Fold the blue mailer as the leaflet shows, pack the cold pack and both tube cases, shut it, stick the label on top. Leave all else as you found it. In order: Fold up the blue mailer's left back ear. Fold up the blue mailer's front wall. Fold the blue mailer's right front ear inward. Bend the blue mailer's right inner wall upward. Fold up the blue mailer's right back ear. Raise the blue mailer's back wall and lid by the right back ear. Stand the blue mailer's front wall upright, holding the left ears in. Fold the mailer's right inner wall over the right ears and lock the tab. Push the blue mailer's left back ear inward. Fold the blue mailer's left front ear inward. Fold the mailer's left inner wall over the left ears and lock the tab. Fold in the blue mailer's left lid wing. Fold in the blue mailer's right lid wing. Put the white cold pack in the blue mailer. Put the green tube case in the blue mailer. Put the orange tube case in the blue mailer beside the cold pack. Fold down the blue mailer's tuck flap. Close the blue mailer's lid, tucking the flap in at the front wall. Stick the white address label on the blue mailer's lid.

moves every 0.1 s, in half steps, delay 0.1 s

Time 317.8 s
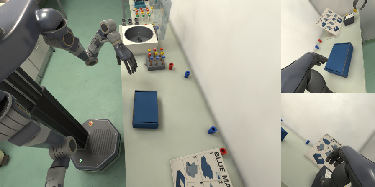C555 R477673233562574523570433525043t514517624i521576625m504576625r487576622l473579610e414666284 L477646400506600493433509574096t515512623i521395625m504394625r487393622l472395602e412657435

R489494400502494490500
R491496430502496493500
R494498473500498497500
hold
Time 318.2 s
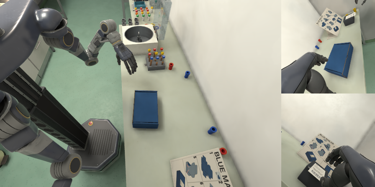C555 R475672218566570527565429526044t514517624i521576625m504576625r487576622l473579610e422660268 L476646399506600493433509574096t515512623i521395625m504394625r487393622l472395602e412657435

hold
hold
hold
hold
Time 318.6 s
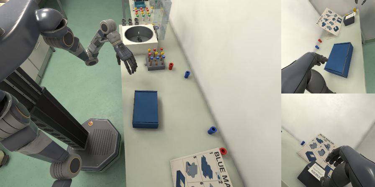C555 R475672218566571526566429527044t514517624i521576625m504576625r487576622l473579610e422660269 L476646400506600493433509574096t515512623i521395625m504394625r487393622l472395602e412657435

R498498504
R498498504
hold
hold
